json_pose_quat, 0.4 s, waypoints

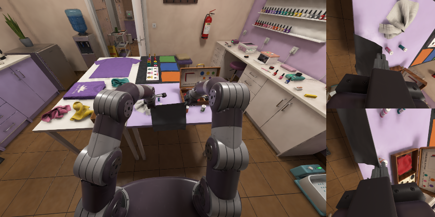R 601 -212 967, 44 13 -89, 90 0 44, 6. L 596 30 960, 43 -7 -90, 90 0 43, 2. Base. Camera 24 -6 1506, 70 -4 -71, -6 -100 0
{"right": {"position": [0.601, -0.212, 0.967], "rotation": [0.116, 0.677, 0.697, 0.206], "gripper": 0.006}, "left": {"position": [0.596, 0.030, 0.960], "rotation": [0.183, 0.694, 0.684, 0.132], "gripper": 0.002}, "base": [0.000, 0.000, 0.000]}

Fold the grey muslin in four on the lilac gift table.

{"right": {"position": [0.631, -0.212, 0.950], "rotation": [0.117, 0.677, 0.697, 0.207], "gripper": 0.000}, "left": {"position": [0.626, 0.032, 0.943], "rotation": [0.190, 0.692, 0.681, 0.145], "gripper": 0.000}}
